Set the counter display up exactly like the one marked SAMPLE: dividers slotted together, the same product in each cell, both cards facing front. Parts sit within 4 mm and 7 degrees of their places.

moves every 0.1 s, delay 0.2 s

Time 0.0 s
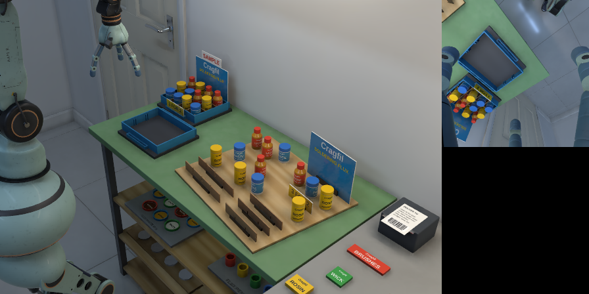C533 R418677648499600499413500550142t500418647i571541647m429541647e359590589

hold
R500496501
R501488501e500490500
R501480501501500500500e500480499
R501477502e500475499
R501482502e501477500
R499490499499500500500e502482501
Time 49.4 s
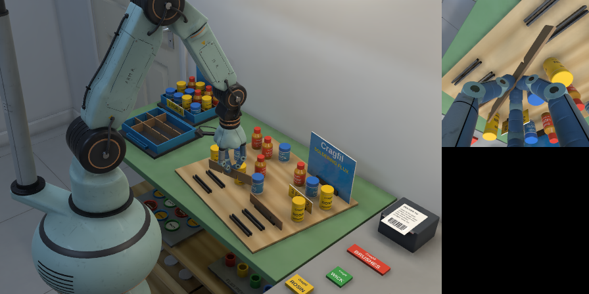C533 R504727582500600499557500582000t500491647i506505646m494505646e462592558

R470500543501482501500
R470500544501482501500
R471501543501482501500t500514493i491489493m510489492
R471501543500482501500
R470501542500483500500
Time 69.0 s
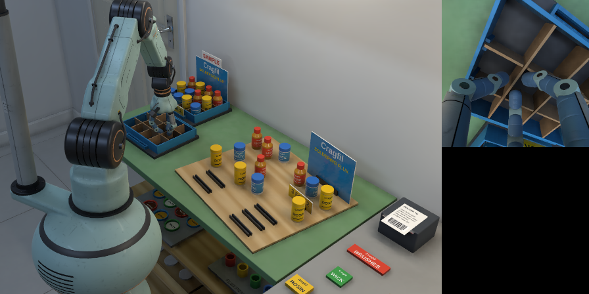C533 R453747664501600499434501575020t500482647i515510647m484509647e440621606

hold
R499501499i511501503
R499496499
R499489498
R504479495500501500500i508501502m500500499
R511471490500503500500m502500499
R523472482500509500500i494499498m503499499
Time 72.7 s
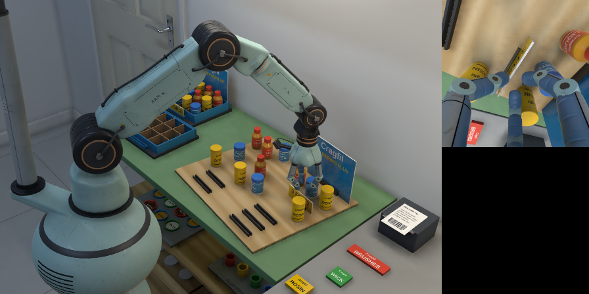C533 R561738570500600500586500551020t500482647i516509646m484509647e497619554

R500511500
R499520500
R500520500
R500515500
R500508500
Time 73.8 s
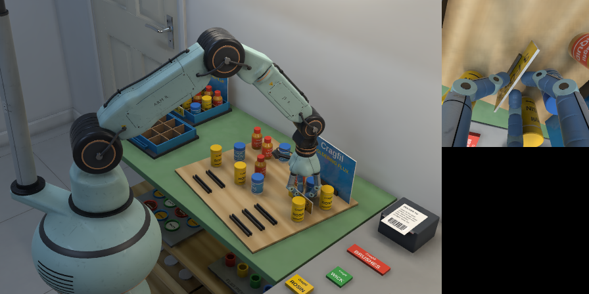C533 R561747570500600500586500552014t500486647i513508647m487507647e500624555

Rt500505500i496497500m505497500
Rt500506500i496497500m505497500
Rt500500499i495497499m500499499
Ri494497499
Rt500504499i498498499m502498499
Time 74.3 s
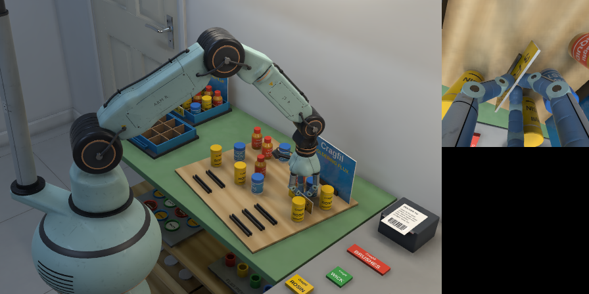C533 R561746570500600500586500552005t500490648i509506648m491506648e500624555

Rt500509497i496497497m508495497
Rt500513495i492494494m513492494
Rt500514492i488491491m515490490
Ri488490491m512490491
R500499500t500513493
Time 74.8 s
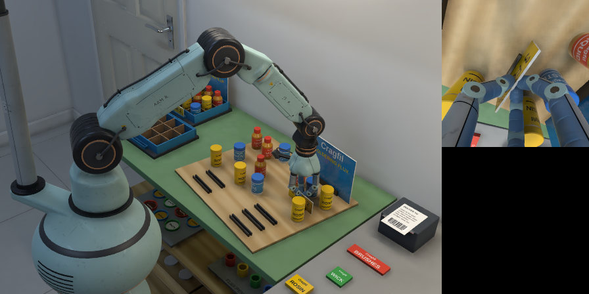C533 R561747570500600500586500552000t500491647i506505646m494505646e500624555

R500494500m511490492
R499487501
R497477502
R492470505
R481468512
R469469519500499500500
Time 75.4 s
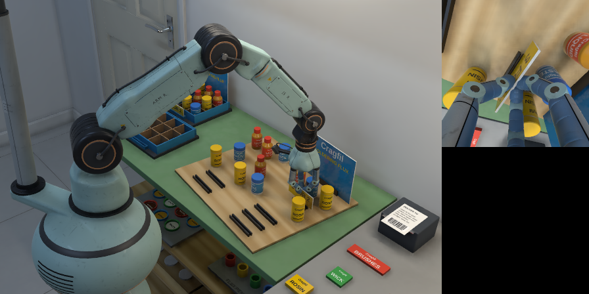C533 R560739571500600500586500551000t500491647i506505646m494505646e496618555

R462476523i490490492
R458484526500498501500
R457490527
R456494528500498501500
R456497528m510489492
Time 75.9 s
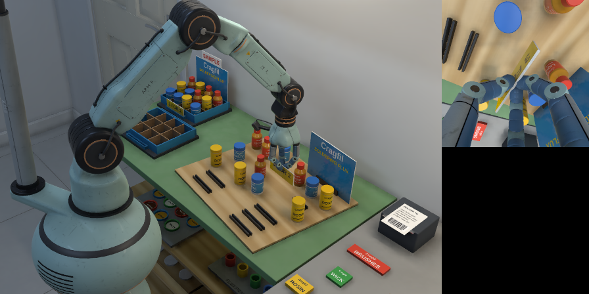C533 R542726583501600500585500553000t500491647i506505646m494505646e481604559

R456499528501498501500
R456500528501498501500
R455500528500498501500
R455500528
R456500527501499501500
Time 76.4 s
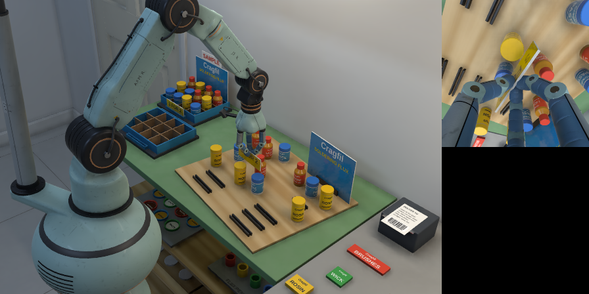C533 R518725599500600500583500556000t500491647i506505646m494505646e468598566

R456500527501498501500
R456500528i491489493
R456500528500498501500
R455500527500498501500
R455500527501498501500
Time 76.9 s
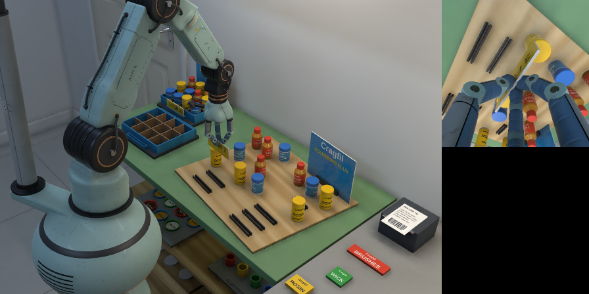C533 R494725614500600500581500558000t500491647i507504646m494505646e457596573

R456500528
R455500528500498501500m509489493
R456500528
R456500528501498501500
R456500528
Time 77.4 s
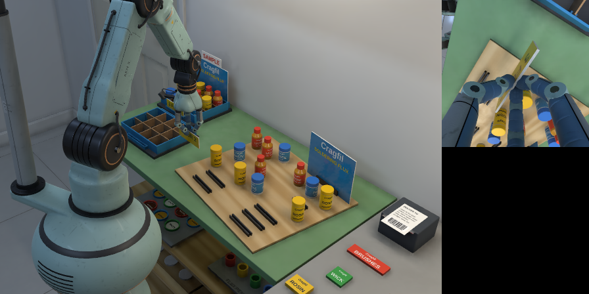C533 R470725630500600499579500561000t500491647i507504646m494504646e446596580

R455501527501499501500
R455502528500498501500
R456504527
R456506527500498500500
R457510527
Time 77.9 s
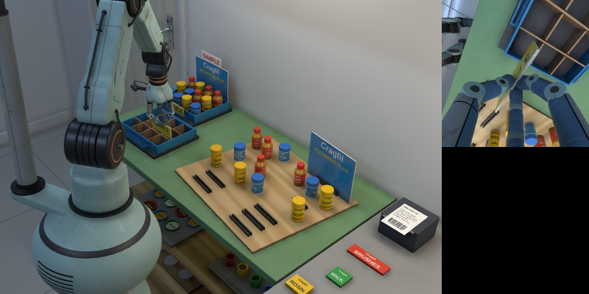C533 R447725646500600500577500564000t500491647i507504646m494504646e435600588

R461516525501499501500
R472521517501499501500t500514492i492489493m508489493
R484522509
R494514504
hold
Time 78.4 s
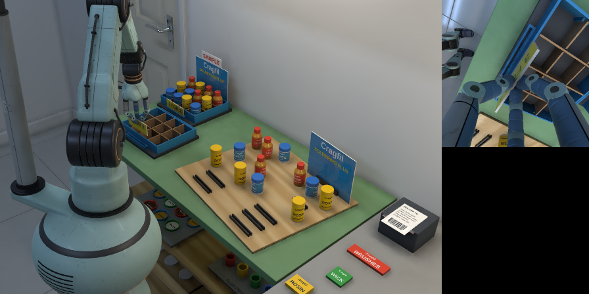C533 R427734658500600499576500565000t500491647i507504646m494504646e427609599

hold
hold
R502503500499501503500
R503507500499501506500
R502511500499501504500
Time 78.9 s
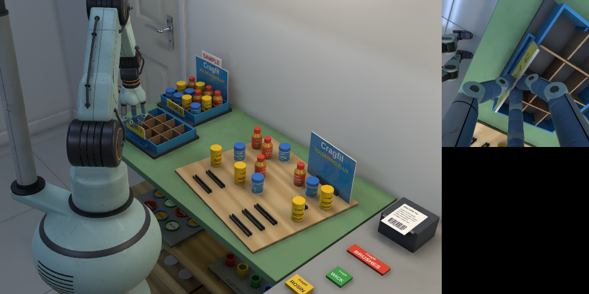C533 R427736659499600500576501565000t500491647i507504646m494504646e427610600

R501513500t500515492i493490494m507489494
R500511500
R500508500
R500506500
R500504500
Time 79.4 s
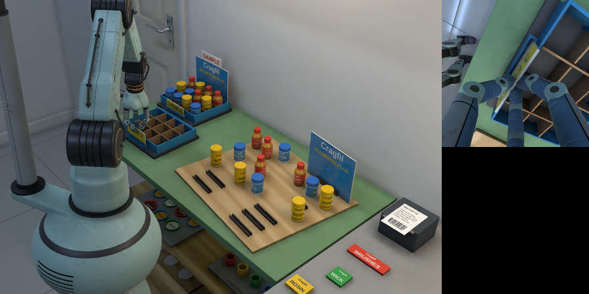C533 R427742659494600499577505564000t500491647i507504646m494504646e429614603

R501502499
R501502498
R501503499
R500504500498500499500
R499503501497500498500
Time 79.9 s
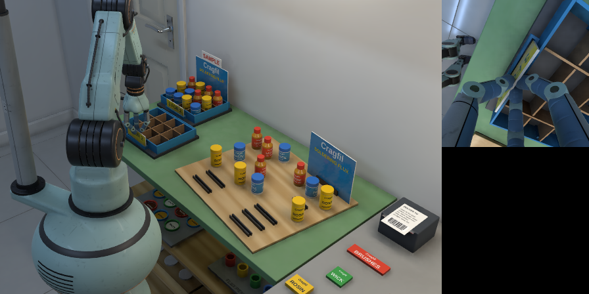C533 R427744659494600499577505564000t500491647i507504646m494504646e429615603

R498502502498500498500
R499501501499500498500
hold
hold
Rt500512494i494493496m506493496
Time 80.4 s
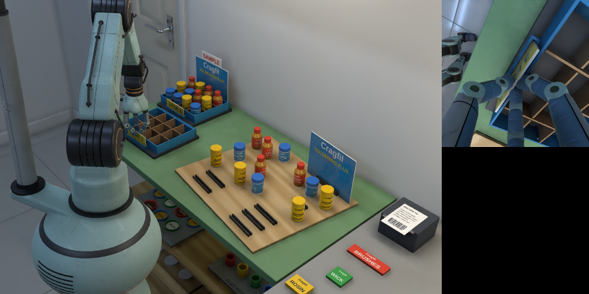C533 R427745659497600495577505564000t500491647i507504646m494504646e428617605

Rt500504498i498497499m502497499
Rt500499500i501500500m499500500
Rt500497500i503501500m497501500
R500500500t500496500i505502500m495502500
Rt500493499i508504500m491504500
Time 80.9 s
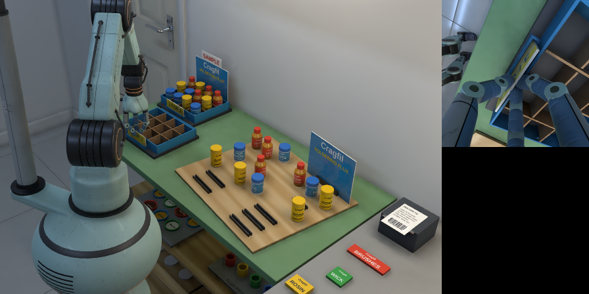C533 R427745659497600496577505564003t500488648i508505647m493505647e428616605

Ri506503500
Rt500497499m496502500
hold
Rt500501500
hold
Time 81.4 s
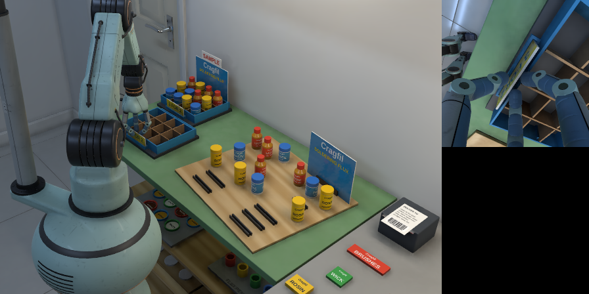C533 R427745659497600495577505564019t500482647i515508646m485509647e428616605

hold
R500499500
hold
R500498500
R500498500
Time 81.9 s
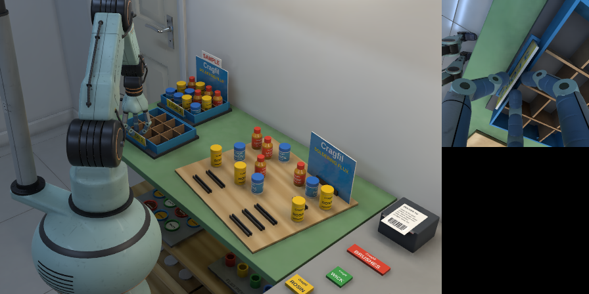C533 R427744659497600496577505564019t500483647i515509646m485509647e428616605

R500498500
hold
hold
hold
R500494500
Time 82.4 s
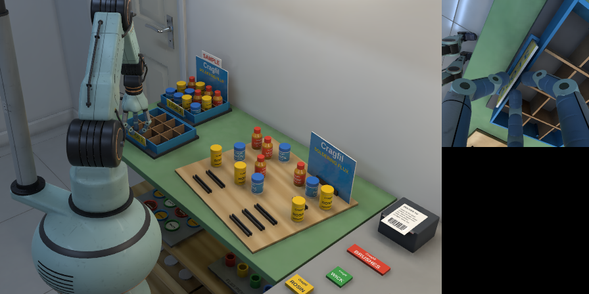C533 R427744659497600496577505564019t500483647i515509646m485509647e428616604

R501487499t500494500i505503500m495503500
R509480497500502500500t500483500i515509500m485509500
R520476495500504500500t500484500
R534479490500507500500
R546485487501511500500
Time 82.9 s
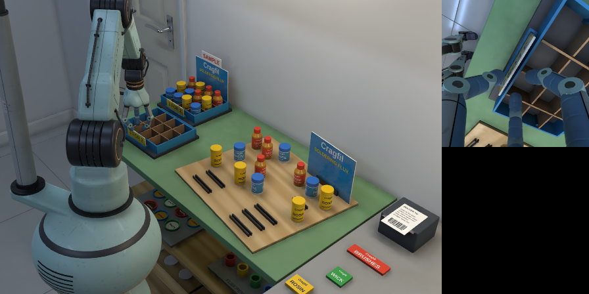C533 R431736658497600496578505562045t500469647i526515647m474515647e430611600

R552491486501513500500
R554494486500513499500m499500500
R554497485500513499500
R553498485500513499500
R553499485500513498500
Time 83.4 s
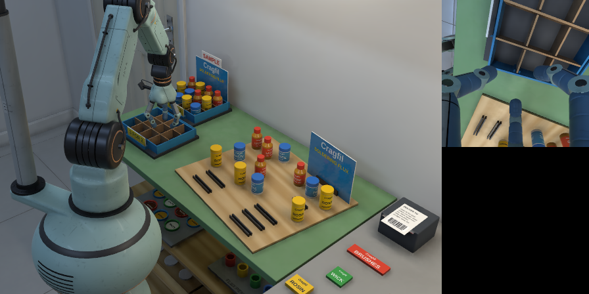C533 R458731650497600498591504542053t500465647i530517646m470517647e443606593

R553500485500513498500
R553500485500513499500
R552500485501513499500
R552501485501513498500
R553502485500513498500
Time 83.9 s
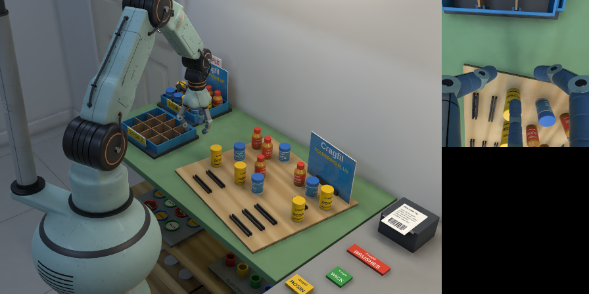C533 R487730641497600499598503519053t500465647i530517646m470517647e457607588

R552503485500513499500
R550504486500513499500
R540508489500510498500
R528510493500506498500
R514507497500503499500
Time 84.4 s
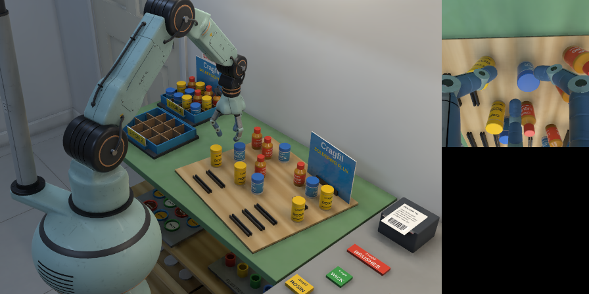C533 R513733632499600500600501495053t500465647i530517646m470517647e470612584

hold
hold
R499500500
R500501500
R500508500
